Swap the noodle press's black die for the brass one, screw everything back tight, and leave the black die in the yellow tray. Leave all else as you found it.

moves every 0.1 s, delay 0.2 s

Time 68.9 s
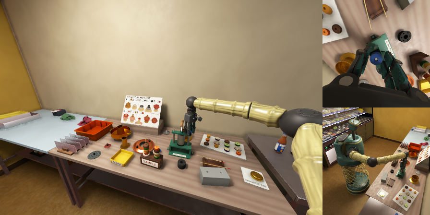C519 R553611432500600500414500450038e627545337

R499500500500544500500
R500500500500550500500e497491498
R499499499500551500500
R499499499501552500500e497491498
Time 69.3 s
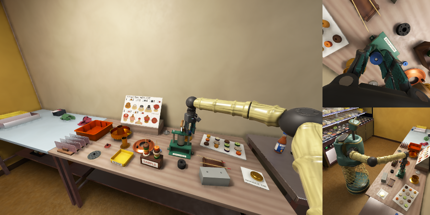C519 R553611432500600500402500481038e626544337

R499499500501551500500
R500499500500551500500e496490498
R500499499500551500500
R499500499501552500500e496490498
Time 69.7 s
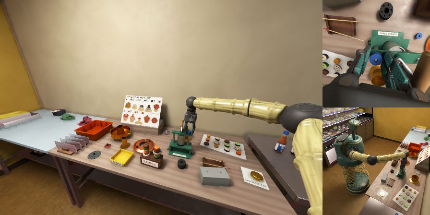C519 R553611432500600500422500563038e624538336

R499499500501551500500
R500500500500551500500e494490499
R500499500500552500500
R500500500500552500500e493488498
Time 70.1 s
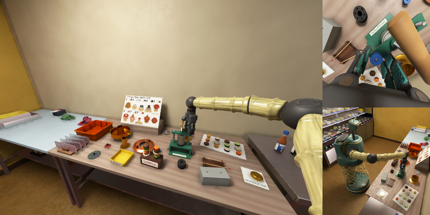C519 R553611432500600500481500598038e622535335

R499499499501552500500
R499499499501551500500e493487497
R499499499500551500500
R500499500500551500500e490486498
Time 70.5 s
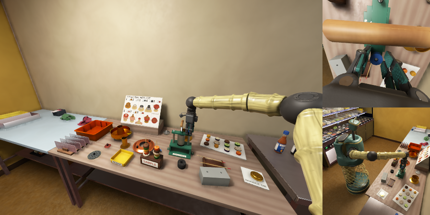C519 R553611432500600500557500582038e619529334

R500499500501551500500
R499500500501553500500e489485497
R499499499500554500500
R499499500500553500500e486484497
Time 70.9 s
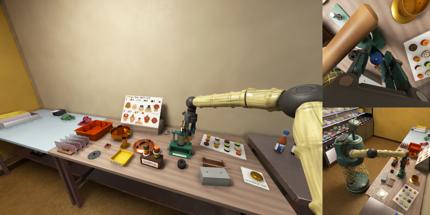C519 R553611432500600500598500518038e615522333

R500499500501553500500
R500500500501553500500e483483497
R499499500500554500500
R499499500500555500500e479482497
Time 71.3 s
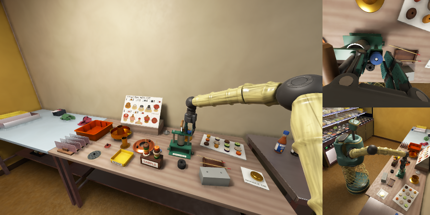C519 R553611432500600500574500432038e606513331

R499499499501555500500
R500500499501556500500e476482496
R500499500501556500500
R499499500500556500500e471484497
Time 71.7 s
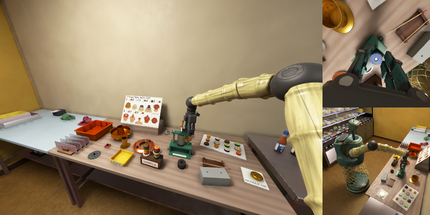C519 R553612432500600500498500400038e596505330

R499498499500550500481
R500499500501529500500
R500500500500510500500
R499500499
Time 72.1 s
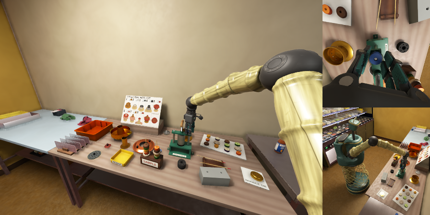C519 R553611432500600500432500427038e587500329

R499500499500494500500
R499500499500473500500e518508501
R499500499500453500500
R499500499499444500500e531518503
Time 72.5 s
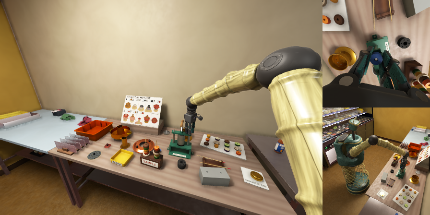C519 R553611432500600500428500431027e585499329

R499500499499443500500
R499500499499443500500e529520504
R499500499499443500500
R499500499499444500500e524521504
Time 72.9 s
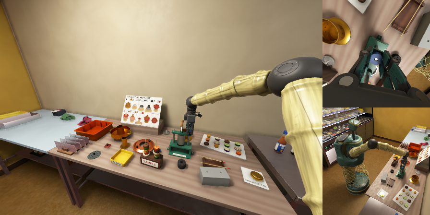C519 R553611432500600500498500400027e597506330

R499500499499445500500
R499501499499446500500e519520504
R499501499499446499500
R499501499499445499500e515519505
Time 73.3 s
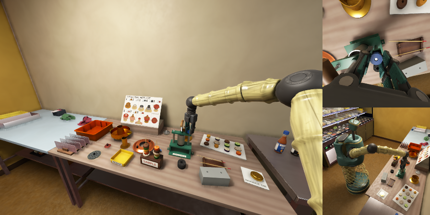C519 R553611432500600501573501432027e607514331

R499501499499445499500
R499501499499447499500e511518505
R499501499499448498500
R499501499499448498500e508516504
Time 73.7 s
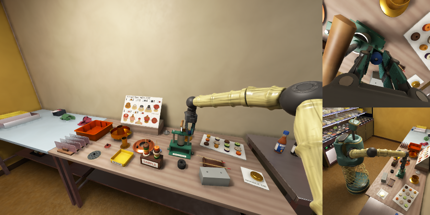C519 R553611432499600501600501508027e615522332

R499501499499448498500
R500501499499448499500e507514503
R500501499500448499500
R500500499500449499500e507514503
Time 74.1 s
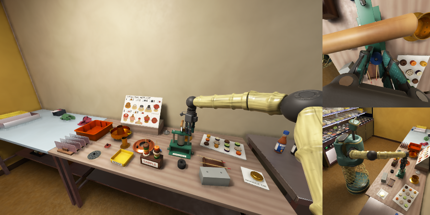C519 R553611432499600500564500577027e619529334

R500500499500449499500
R500500499500448499500e506512503
R500500499500448499500
R500501499500449499500e504511503
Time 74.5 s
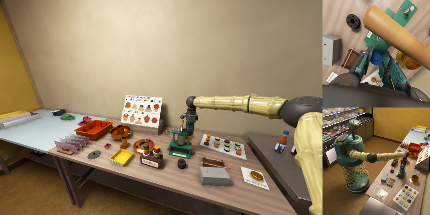C519 R553610432499600500480500598027e623536335

R499500500499449499500
R500500500499449500500e504512503
R500500500499449500500
R500499499500449500500e504510502
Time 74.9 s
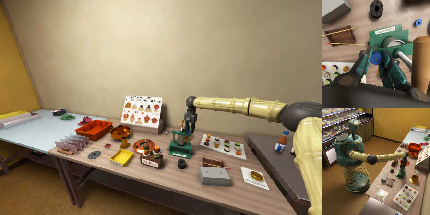C519 R553611432500600500422500563027e624539336

R499498499500449500500
R500497500500449500500e503510502
R500497500499455500500
R499499500500475500500
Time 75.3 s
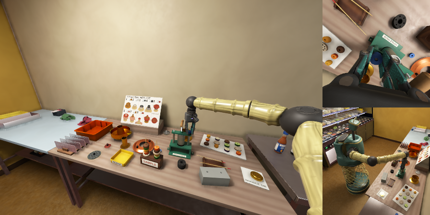C519 R553610432500600500402500480027e627544337

hold
R499499499500499499500
hold
R500500500500500500500
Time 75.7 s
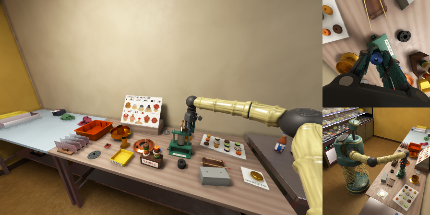C519 R553610432500600500413500450027e627545337

R500498500
R500492499
R500487499500502500500
R501483500500506500500e500495498
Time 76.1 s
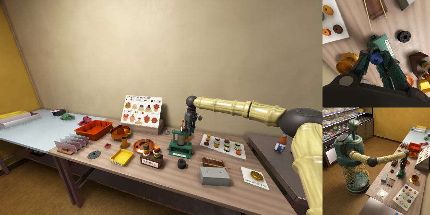C519 R553609432500600500414500450027e627545337

R507483500500512500500e502495497
R520491501500522500500e508497493
R531501501500531500500e514500489
R534511501500535500500e515503489
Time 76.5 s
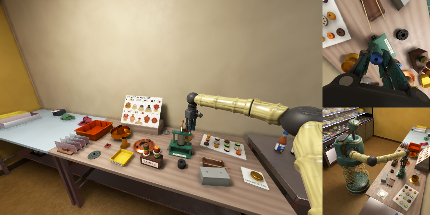C519 R554603432500600500409500458027e627543336

R532517502500537500500e514504490
R529520502501539500500e513505492
R525522501501541499500e511505493
R522527500500542499500e509506494
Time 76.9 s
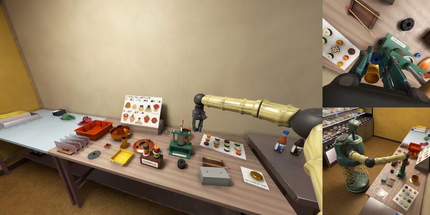C519 R569607433500600500400500510027e633543331

R519530501500543500500e507507497
R515532501501543500500e505507499
R511533500501543500500e503507500
R508535500501544500500e501507502
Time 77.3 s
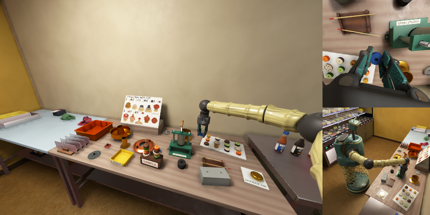C519 R579619434500600500426500568027e637546329

R506535500501543500500e500508504
R504535500500540500500e499508504
R503535500500539500500e497509506
R501536500501538500500e497509506
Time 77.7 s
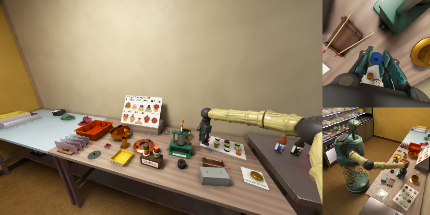C519 R583637434500600500492500600027e637551330

R499533500501534500500e496508506
R500527499501528500500e496506506
R500521500500521500500e496505505
R499515500500511500500e498505503
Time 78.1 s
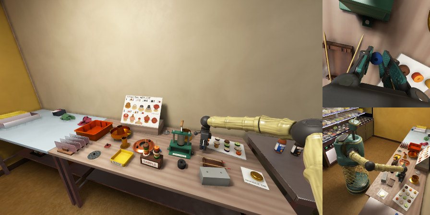C519 R584651434500600500540500592027e636553332

R499510500
hold
R500502499
hold
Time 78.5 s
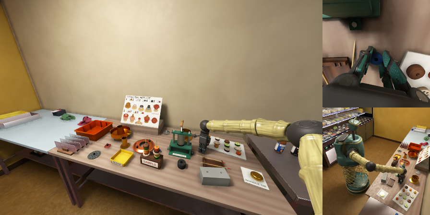C519 R584658434500600500557500582027e635556334

hold
R500500500
hold
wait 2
R499500500500500500511
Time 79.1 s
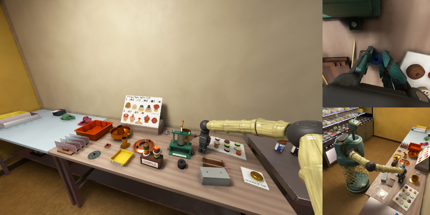C519 R584658434500600500557500582027e635556334

hold
hold
hold
hold
hold
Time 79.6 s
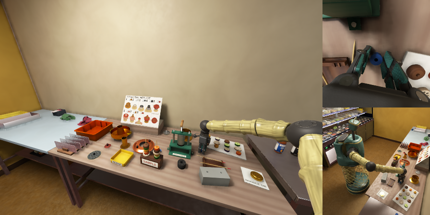C519 R584658435500600500557500582038e635556334

R500489499
R500477499500501500500
R499462499502505499500
R499452499503509499500e504479489
R498447499503513499500e505478487
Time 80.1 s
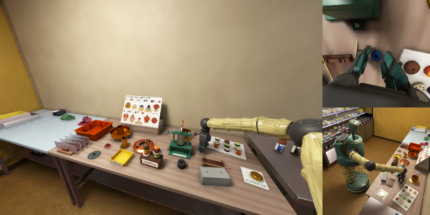C519 R584651434500600500559500581038e635553333

R497448499504516499500e502476488
R492446500505517500500e499473488
R487448499505518500500e497474489
R482449498506519500500e494473491
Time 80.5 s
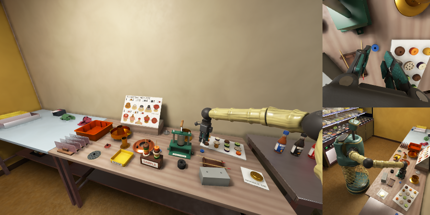C519 R583628434502600506574494567038e637543327

R478452497506520500500e491472492
R472454496506521501500e487472494
R467457496506520502500e485473495
R462460495507520502500e482473496
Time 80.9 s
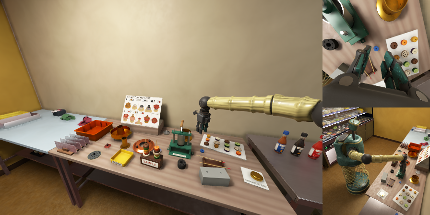C519 R575606433504599515591490541038e635531323

R460464495507520502500e479473498
R458467495507520503500e476473499
R455470495507519504500e473474501
R454476498506517504500e471477503
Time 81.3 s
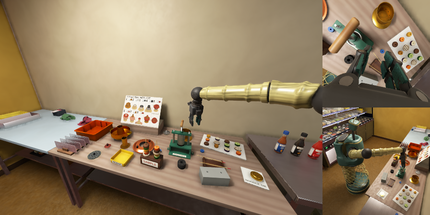C519 R556587431507597524599491506038e624515321

R456484501506516504500e469481506
R470498504506514503500e478489506
R486510505505512503500e489497505
R497511505503508503500
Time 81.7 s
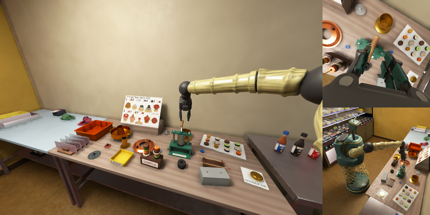C519 R539581430509595530598496483038e614508322

R499506502
R498501500501501500500
hold
R500500500500500500500
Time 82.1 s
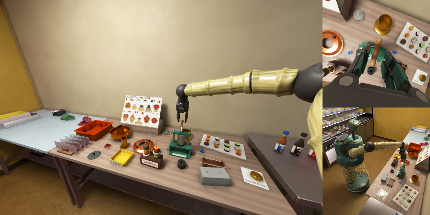C519 R537584432509594533596500473038e610507324

hold
hold
R499499499
hold
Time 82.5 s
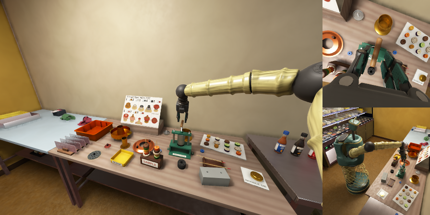C519 R537585432510594533596500472038e610507324

hold
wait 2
R500508503
R501516506
R502521507
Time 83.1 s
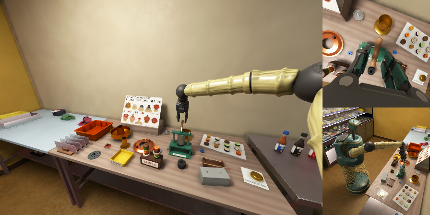C519 R537584432510594533596500472038e610507324

R502521507e500510508
R501518505e501510508
R501513504
R500506502
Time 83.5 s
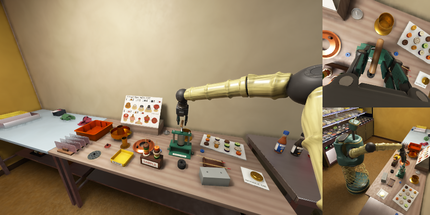C519 R538593435510594533596500473038e610510327

hold
R500499500
R500500500500500500472
hold
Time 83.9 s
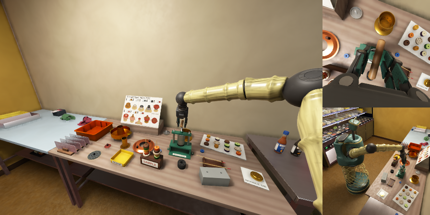C519 R538597436510594533596500472038e610512329

hold
hold
hold
hold
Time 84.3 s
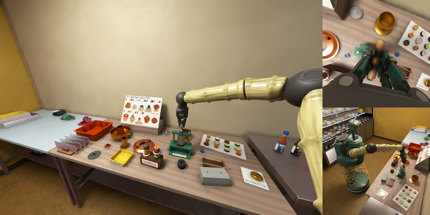C519 R538597436510594533596500472018e609512329

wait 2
R499491500
R499483500
R499479499
R499479497e502495494
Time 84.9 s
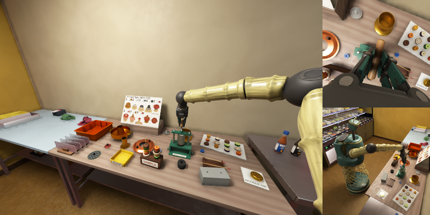C519 R538595436510594533596500472018e609512328

R498479489e504493491
R496482479e507490486
R493491466e510489483
R491503455e513489481
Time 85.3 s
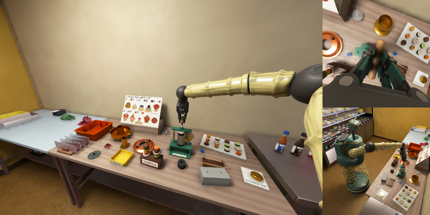C519 R538586433510594533596500472018e610509325

R491512452e513490482
R491517453499501500500e511492484
R491519454e509494486
R491520454e508494488
